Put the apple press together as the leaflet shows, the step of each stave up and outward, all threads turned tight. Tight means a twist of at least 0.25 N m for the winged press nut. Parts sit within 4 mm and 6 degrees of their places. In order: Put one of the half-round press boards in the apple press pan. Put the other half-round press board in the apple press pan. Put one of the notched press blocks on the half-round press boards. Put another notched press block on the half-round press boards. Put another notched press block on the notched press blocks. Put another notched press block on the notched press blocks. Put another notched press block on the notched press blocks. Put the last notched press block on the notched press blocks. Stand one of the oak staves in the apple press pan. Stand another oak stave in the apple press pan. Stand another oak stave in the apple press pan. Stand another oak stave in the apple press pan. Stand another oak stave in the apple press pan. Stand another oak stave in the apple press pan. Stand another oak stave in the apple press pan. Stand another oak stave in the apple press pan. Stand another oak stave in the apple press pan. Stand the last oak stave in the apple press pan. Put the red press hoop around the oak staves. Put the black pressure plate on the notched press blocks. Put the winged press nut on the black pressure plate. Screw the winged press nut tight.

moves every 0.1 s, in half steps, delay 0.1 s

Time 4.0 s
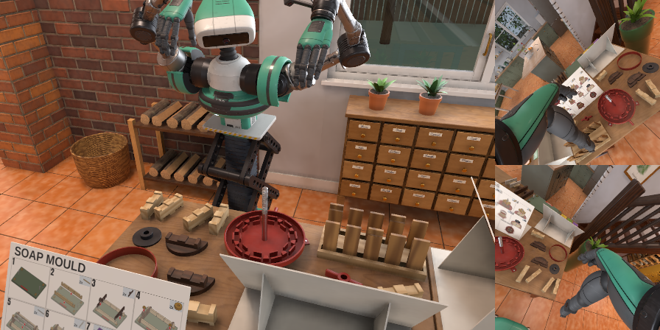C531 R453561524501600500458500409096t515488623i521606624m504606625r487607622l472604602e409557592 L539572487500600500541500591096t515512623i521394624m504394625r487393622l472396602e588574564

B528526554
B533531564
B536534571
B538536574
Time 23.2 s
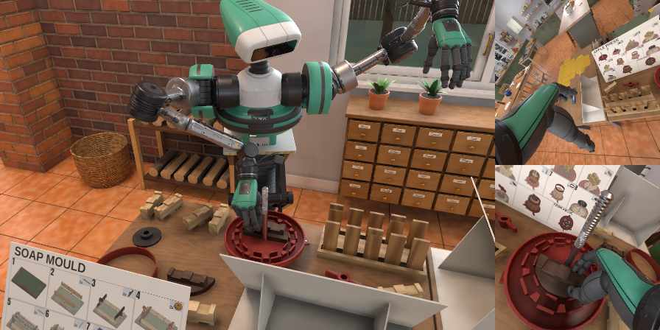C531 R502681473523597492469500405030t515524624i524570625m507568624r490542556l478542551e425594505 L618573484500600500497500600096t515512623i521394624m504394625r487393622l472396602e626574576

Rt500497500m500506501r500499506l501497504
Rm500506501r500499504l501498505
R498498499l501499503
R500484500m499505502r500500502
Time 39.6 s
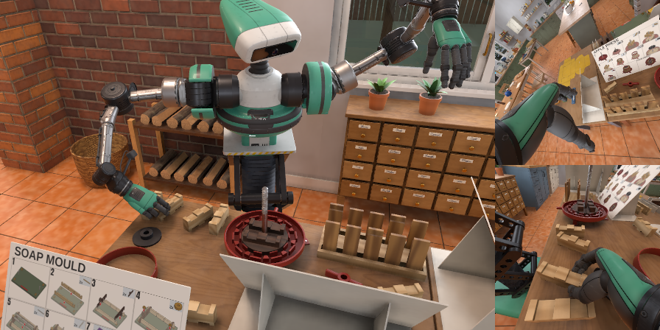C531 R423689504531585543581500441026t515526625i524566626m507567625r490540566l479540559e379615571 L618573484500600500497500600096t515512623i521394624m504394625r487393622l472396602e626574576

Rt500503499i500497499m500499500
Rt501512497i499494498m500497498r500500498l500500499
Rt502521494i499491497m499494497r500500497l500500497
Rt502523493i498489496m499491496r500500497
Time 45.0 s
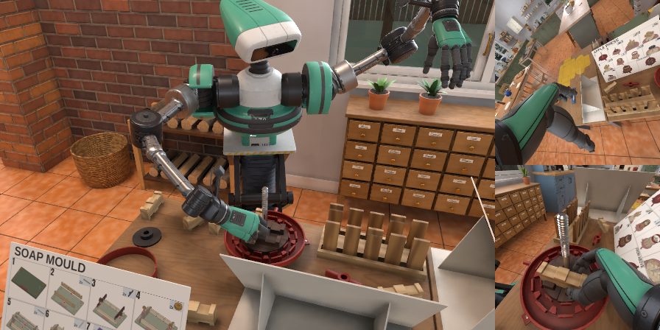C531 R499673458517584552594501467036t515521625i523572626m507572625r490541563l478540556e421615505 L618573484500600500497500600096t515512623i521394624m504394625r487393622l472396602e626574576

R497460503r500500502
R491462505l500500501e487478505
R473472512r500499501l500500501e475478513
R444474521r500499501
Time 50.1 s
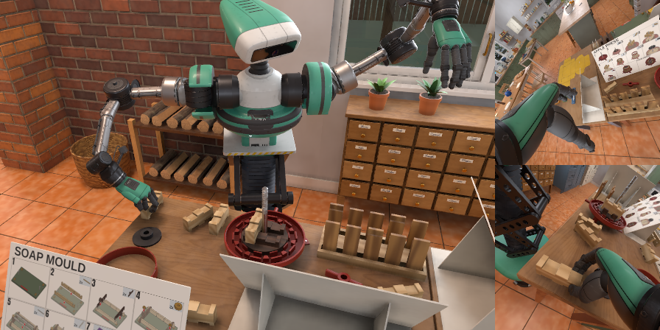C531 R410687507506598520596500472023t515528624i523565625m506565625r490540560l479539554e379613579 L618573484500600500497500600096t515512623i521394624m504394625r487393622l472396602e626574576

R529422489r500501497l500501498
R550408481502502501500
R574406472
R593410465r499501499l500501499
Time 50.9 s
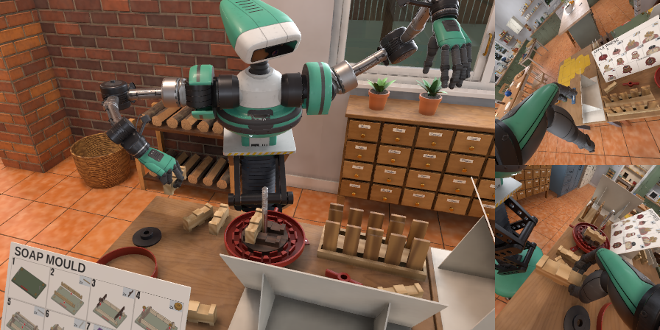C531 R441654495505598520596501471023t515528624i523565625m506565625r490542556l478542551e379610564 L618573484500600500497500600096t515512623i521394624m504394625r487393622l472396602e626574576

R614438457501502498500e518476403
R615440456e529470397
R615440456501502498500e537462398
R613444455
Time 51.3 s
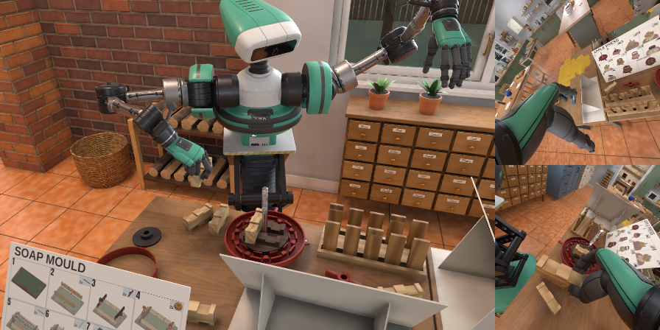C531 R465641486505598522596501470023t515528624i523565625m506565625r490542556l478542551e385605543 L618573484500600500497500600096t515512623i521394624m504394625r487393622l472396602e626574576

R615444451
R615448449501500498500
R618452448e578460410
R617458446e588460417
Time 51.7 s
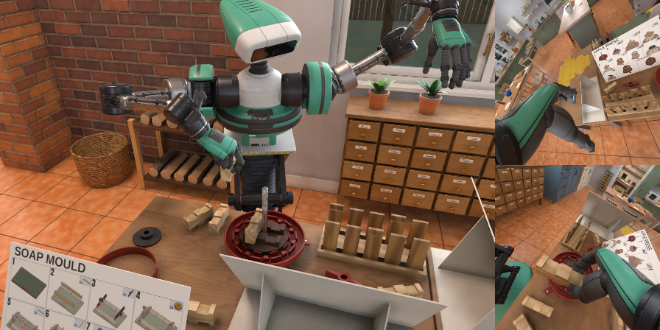C531 R488631475506597523596501471023t515528624i523565625m506565625r490542556l478542551e399597522 L618573484500600500497500600096t515512623i521394624m504394625r487393622l472396602e626574576

R619468442500502500500e598468424
R611486440e598484435
R596508443499502497500e588496448
R573534445499502497500
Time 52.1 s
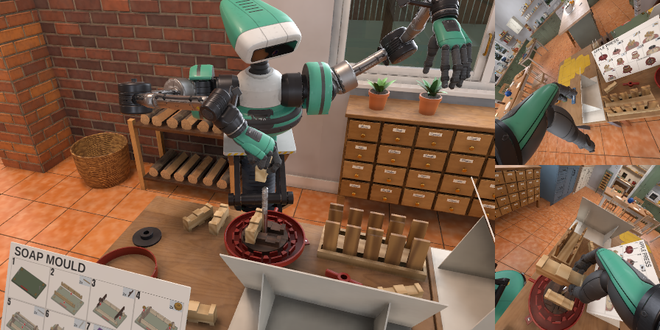C531 R511627464506597523595502470023t515528624i523565625m506565625r490542556l478542551e419592508 L618573484500600500497500600096t515512623i521394624m504394625r487393622l472396602e626574576

R551562451
R529588456
R508614464e516550485
R490622474e498550495
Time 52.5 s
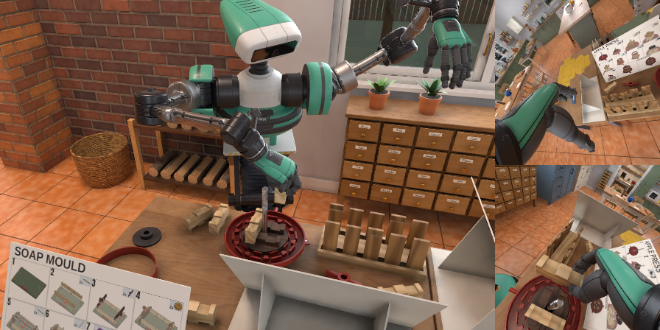C531 R519644455506597524595501470023t515528624i523565625m506565625r490542556l478542551e428600502 L618573484500600500497500600096t515512623i521394624m504394625r487393622l472396602e626574576

R476616485e487548500
R472592494
R478566501500502500500
R484540501
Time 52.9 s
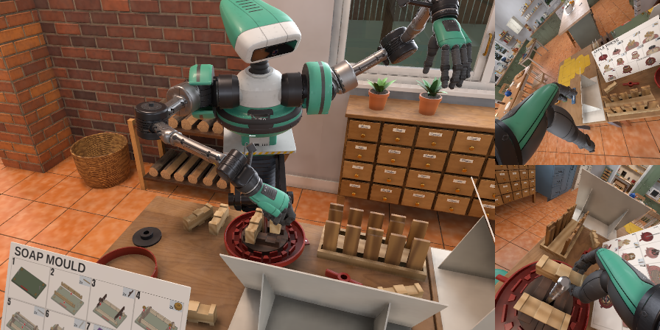C531 R515663453506597523595501469023t515528624i523565625m506565625r490542556l478542551e426609503 L618573484500600500497500600096t515512623i521394624m504394625r487393622l472396602e626574576

R490526502
R493518501
R493516501
R495510502
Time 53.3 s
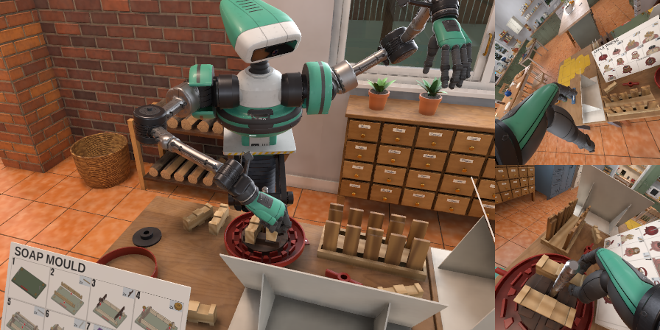C531 R513668454507597523595501469023t515528624i523565625m506565625r490542556l478542551e425611503 L618573484500600500497500600096t515512623i521394624m504394625r487393622l472396602e626574576

R497504501
hold
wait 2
R497506501
R497512503498502499500
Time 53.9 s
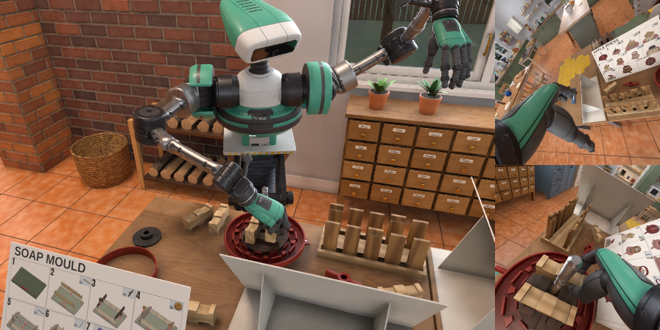C531 R513669454506597523595501469023t515528624i523565625m506565625r490542556l478542551e424611503 L618573484500600500497500600096t515512623i521394624m504394625r487393622l472396602e626574576

R497516503
R497516501
R500516500
R500516500
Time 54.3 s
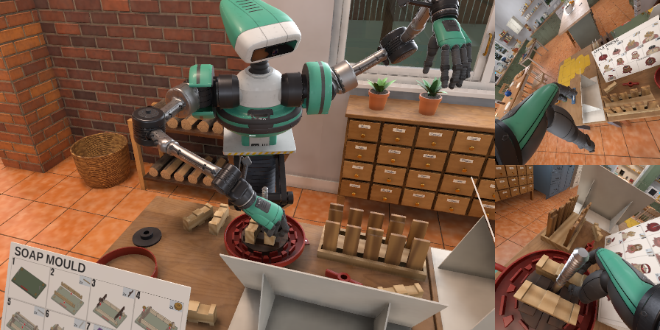C531 R512672454507597522595501468023t515528624i523565625m506565625r490542556l478542551e424613504 L618573484500600500497500600096t515512623i521394624m504394625r487393622l472396602e626574576

hold
hold
hold
R500500500
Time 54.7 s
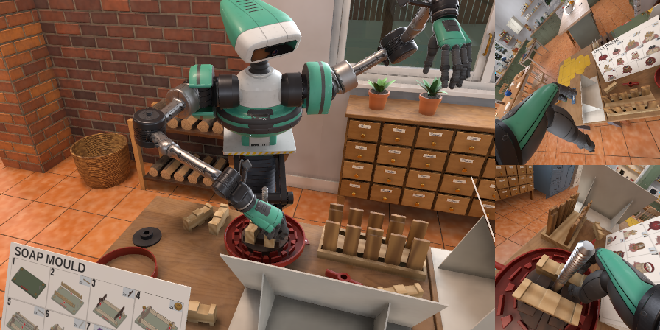C531 R512674454507597522595501468023t515528624i523565625m506565625r490542556l478542551e424614504 L618573484500600500497500600096t515512623i521394624m504394625r487393622l472396602e626574576

hold
hold
R499502502
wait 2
Rt502517495i499491497m500493497r500501500
Rt501506499i500497499m500497499r500501500
Rt500499500i500501500m500501500r500499500
Rt500499500i500501500m500501500r500499500
Rt500498500i500502500m500502500
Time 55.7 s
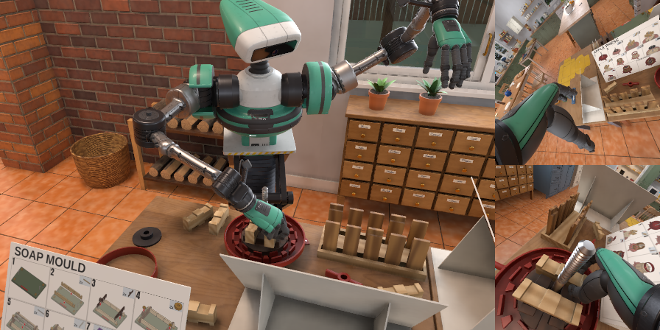C531 R512674454507597522595501468026t515526625i524567626m507567625r490542556l478542551e424614504 L618573484500600500497500600096t515512623i521394624m504394625r487393622l472396602e626574576

Rt500498500i500502500m500502500
Rt500495500i500505500m500505500r500500501l500499501
Rt500496500r500499502
Rr500499506l500499504
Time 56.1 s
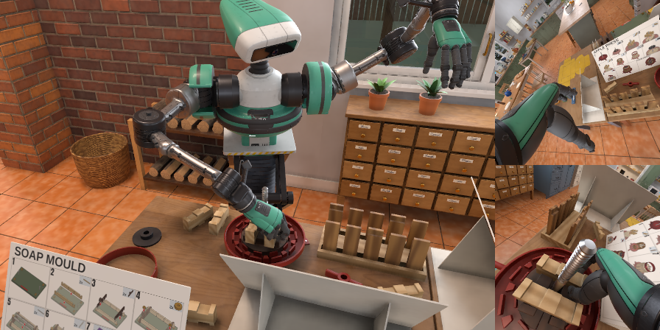C531 R512674454507597522595501468033t515523625i524571626m507571625r490542557l478542551e424614504 L618573484500600500497500600096t515512623i521394624m504394625r487393622l472396602e626574576

Rr500499504l501497505
R500496500l501498505
R500480500r500500502l501499504e501484498
R498462499
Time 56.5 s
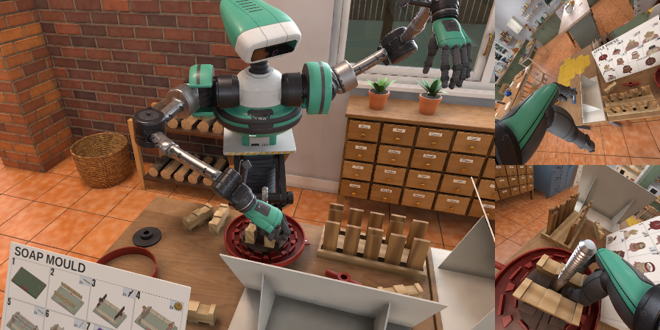C531 R512674454507597522595501468036t515521624i524572626m507573625r490541561l478539557e424613504 L618573484500600500497500600096t515512623i521394624m504394625r487393622l472396602e626574576

R493456501r500500502
R481460502500502500500r500500502l500500501
R451464506500510500500r500500502l500500501
R417470513499518502500r500500502
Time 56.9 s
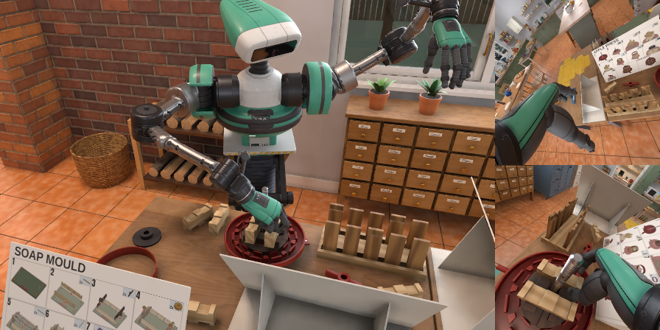C531 R509666454507597522594500467036t515521624i524572626m507573625r490541564l479539559e419609506 L618573484500600500497500600096t515512623i521394624m504394625r487393622l472396602e626574576

R391482527497526501500e400478565
R377498543498532499500e390482586
R377516558500534500500
R385532569500532500500
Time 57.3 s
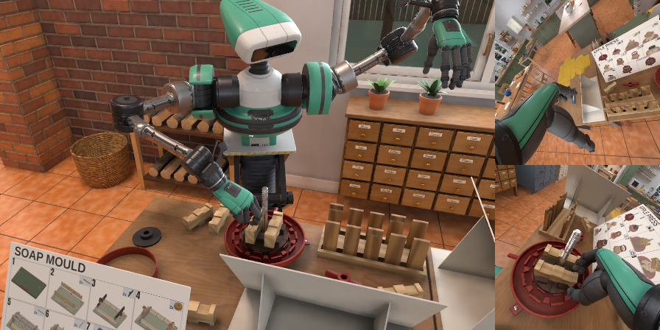C531 R487663461511598518586500449036t515521624i524572626m507573625r490541565l479539559e397606523 L618573484500600500497500600096t515512623i521394624m504394625r487393622l472396602e626574576

R395544577499528502500
R400548580499524502500
R404550581502514501500
R410550578
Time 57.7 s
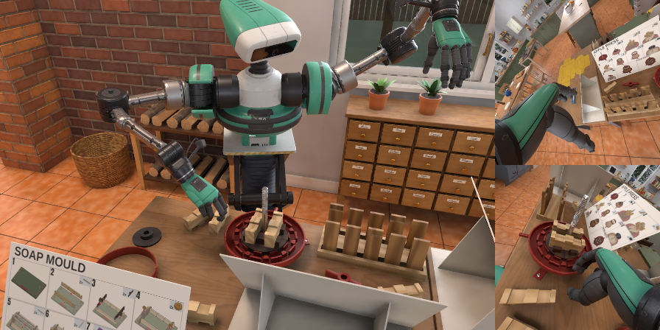C531 R466672476514598515574499433036t515521624i524572626m507573625r490541566l479539560e383611548 L618573484500600500497500600096t515512623i521394624m504394625r487393622l472396602e626574576

R425544565502500501500
R441536548
R459526532
R474518519
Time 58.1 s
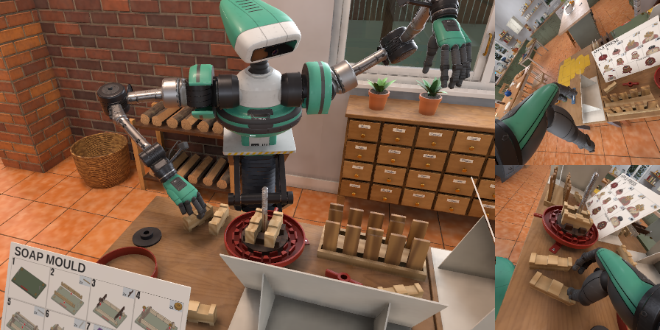C531 R451680489515598515573499432036t515521624i524572626m507573625r490541566l479539560e379613564 L618572484500600500497500600096t515512623i521394624m504394625r487393622l472396602e626574576

R487510509
hold
hold
hold
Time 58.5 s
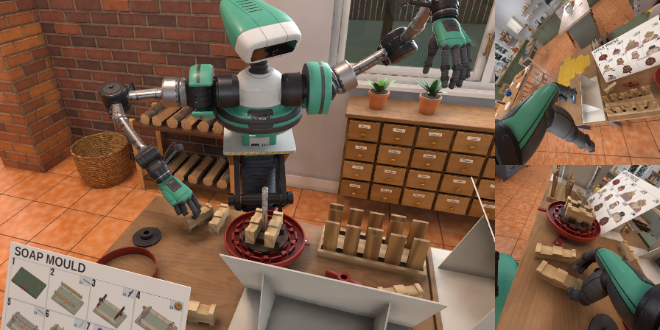C531 R449682491514598515574500432036t515521624i524572626m507573625r490541566l479539560e379613566 L618573484500600500497500600096t515512623i521394624m504394625r487393622l472396602e626574576

R500498500
hold
R500498500
R500498500
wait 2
R500510500t500498500i500502500m500502500
R502522501499502502500
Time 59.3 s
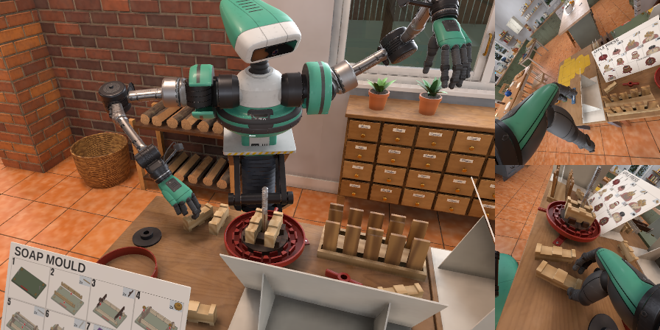C531 R449682491514598515574500432037t515521624i524573626m507573625r490541566l479539560e379613565 L618573484500600500497500600096t515512623i521394624m504394625r487393622l472396602e626574576

R502528501
R502528501
R500524500
R500520500
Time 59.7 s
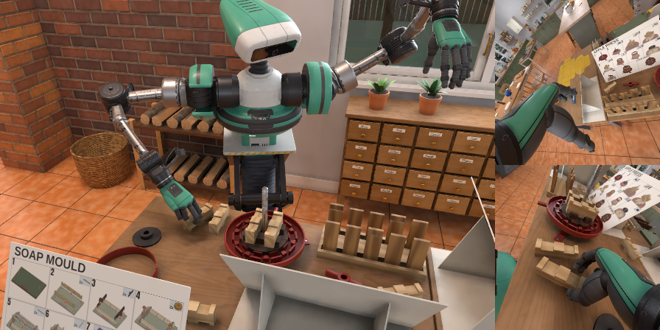C531 R449688491514598515573500432040t515519624i524574626m507575625r490541566l479539560e379613564 L618573484500600500497500600096t515512623i521394624m504394625r487393622l472396602e626574576

hold
R500504500
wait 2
Rt500506500i500494500m500495500
hold
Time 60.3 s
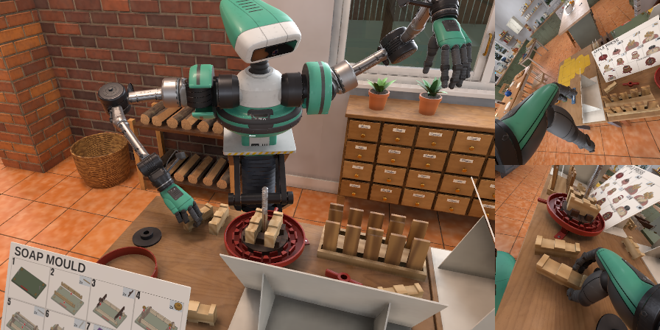C531 R449689491514598515573500432040t515519624i524574626m507574625r490541566l479539560e379613563 L618573484500600500497500600096t515512623i521394624m504394625r487393622l472396602e626574576

Rt500506500i500494500m500495500
Rt500505500i500494500m500495500
Rt500504500i500494500m500495500
Rt500499500i500499500m500495500
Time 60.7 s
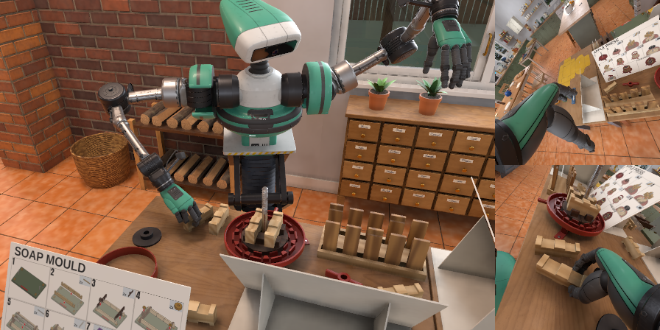C531 R449689491514598515573500432026t515526625i524567626m507567625r490541566l479539560e379613563 L618573484500600500497500600096t515512623i521394624m504394625r487393622l472396602e626574576

Rt500505499i499497499m499499499
Rt501514496i499493498m499496498r500500498l500500498
Rt502522493i499490497m499493497r500500497l501500497
Rt503523493i499489497m500491497
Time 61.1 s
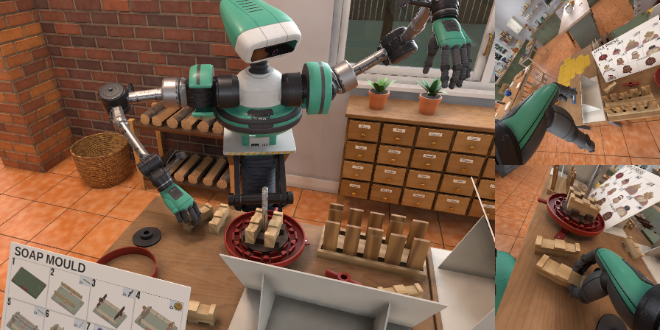C531 R449689491514598515573500432023t515528624i524566626m506566625r490541564l479539558e379613563 L618573484500600500497500600096t515512623i521394624m504394625r487393622l472396602e626574576

R500498500i498488496m500490496r500500497l501501497
Rr500500497
R500488500l500500498
R500472500t502521493r500500497l500500498
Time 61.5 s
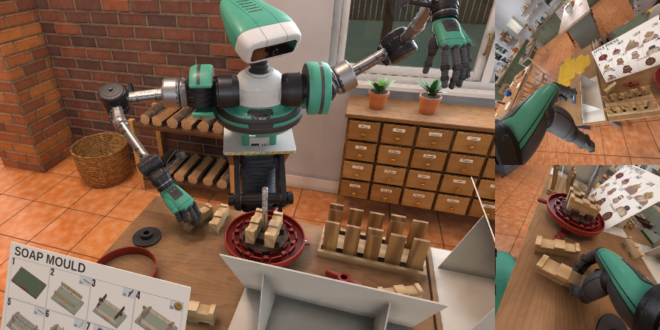C531 R449689491514598515573500432023t515528624i524565625m506566625r490540561l479540555e379613563 L618573484500600500497500600096t515512623i521394624m504394625r487393622l472396602e626574576

R504448495
R513424491501504498500r500501497l500501498
R530406478501518498500
R547402464503540499500
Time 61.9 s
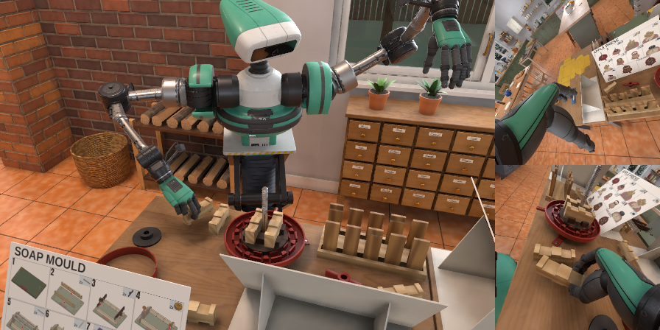C531 R451677489515598515571500430023t514528624i523565625m506566625r491541557l479540553e379612565 L618573484500600500497500600096t515512623i521394624m504394625r487393622l472396602e626574576

R565412453503556499500r499501499l500501499
R580428451501564498500
R591444455501566498500e524468399
R603456466501568498500e543460377
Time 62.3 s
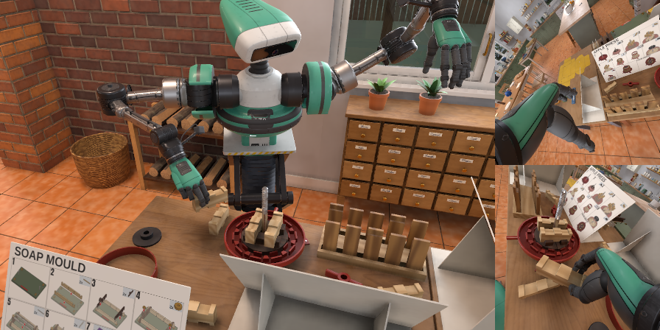C531 R465661480520598509539501408023t514528624i523565625m506566625r490542556l478541551e382609550 L618573484500600500497500600096t515512623i521394624m504394625r487393622l472396602e626574576

R611468478499568497500e567458361
R616488496499568497500e590468354
R609502506499564497500e609472363
R592514506499552497500e608484389
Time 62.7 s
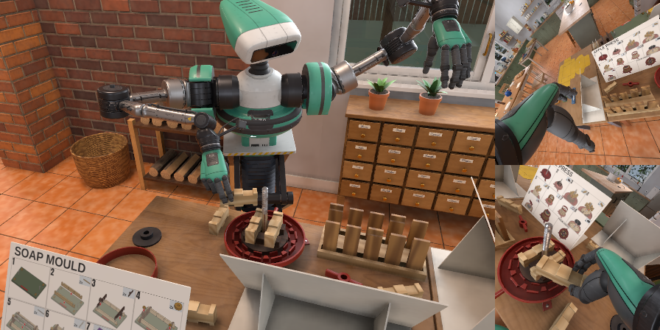C531 R487656476522597499493501400023t514528624i523565625m506566625r490542556l478541551e399601522 L618573484500600500497500600096t515512623i521394624m504394625r487393622l472396602e626574575

R569518498499538497500e596496420
R546520490500522500500e567502449
R532514488500510500500
R520510489
